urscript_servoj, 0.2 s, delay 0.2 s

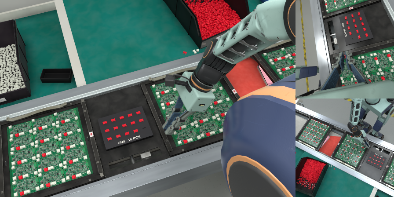R joints -16 30 5 117 42 39 59, 397 274 83, -13 44 -89, 96 29 1, 8. Torso joints 276. Base. Camera -141 300 898, 62 4 -78, -1 -100 -6
servoj([-0.2829, 0.5227, 0.0877, 2.0368, 0.7308, 0.6844, 1.0311])
rq_move(240)
set_torso([0.276])
set_base([0.000, 0.000, 0.0000])

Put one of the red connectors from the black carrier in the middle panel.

servoj([-0.1193, 0.4887, 0.0907, 2.1507, 0.7719, 0.7195, 0.8215])
rq_move(245)
